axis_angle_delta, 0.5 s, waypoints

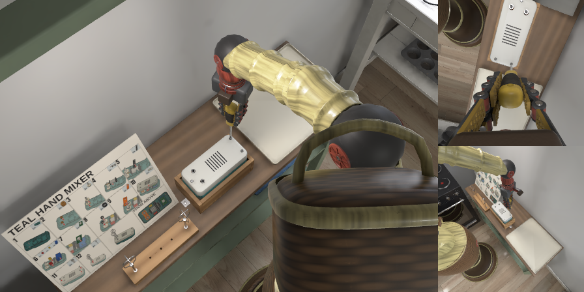R 530 110 300, 1 -1 -100, 74 67 0, 30. Base. Camera -38 339 1439, 39 -13 -91, -33 -94 -1

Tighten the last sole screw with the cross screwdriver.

position: 0.0 0.1 -0.9; rotation: 0.01 -0.01 -1.00 37.4; gripper: 2.1
base: 0.1 0.0 0.0
